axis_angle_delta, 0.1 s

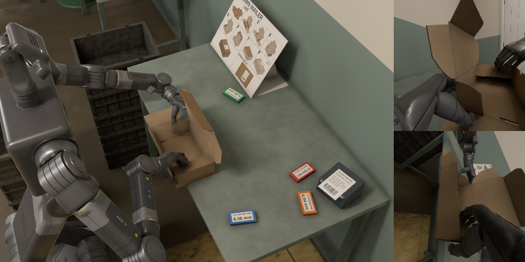R 370 -80 62, 44 -25 -86, 61 79 8, 63, tips 15 10 125, 21 89 126, 4 87 125, -13 85 122, -26 83 111. L 498 139 29, -19 -70 -69, -62 63 -47, 70, tips 24 -6 122, 21 -91 125, 4 -90 125, -12 -91 122, -27 -91 108. Base. Camera 71 -1005 1415, 25 60 -76, 91 -41 -3

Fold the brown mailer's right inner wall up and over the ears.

right position: 2.4 0.0 0.0; rotation: -0.35 0.93 0.12 4.3; gripper: 7.0; thumb: 0.0 -0.5 0.0; index: 0.0 0.0 0.0; middle: 0.0 0.2 0.0; ring: 0.0 0.5 0.0; little: -0.1 0.7 -0.2
left position: -0.5 -0.1 -1.2; rotation: -0.21 -0.96 -0.20 0.9; gripper: 8.2; thumb: -1.2 1.3 -0.2; index: 0.1 0.2 0.0; middle: 0.0 0.0 0.0; ring: 0.0 0.0 0.0; little: -0.1 -0.1 -0.1
base: 0.0 0.0 0.0
